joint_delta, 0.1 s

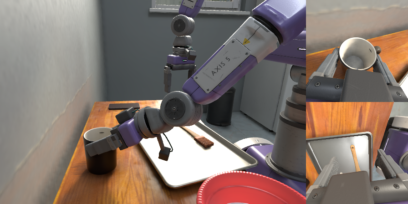R joints -28 70 -38 105 48 21 36, 438 -141 139, 0 -1 -100, -95 -31 0, 94. L joints 24 96 14 46 -84 -22 23, 702 135 79, 76 -42 -50, -49 -87 0, 79. Torso joints 150. Camera 646 606 333, -13 -94 -31, -99 14 2

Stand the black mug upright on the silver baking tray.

R497496496504498503501500 L500500500500500499500490
